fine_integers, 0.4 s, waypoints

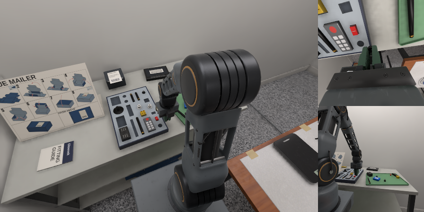R 383 -46 88, 0 0 -100, 2 -100 0, 10. Base. Head -21 50. Camera 11 139 672, 60 -23 -77, -36 -93 0
38313,-4616,8849,31386,334,-44,979,0,0,0,-3719,8777

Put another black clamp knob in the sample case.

38118,-1214,6900,31464,335,-56,17,16,1,-5,-3631,8734
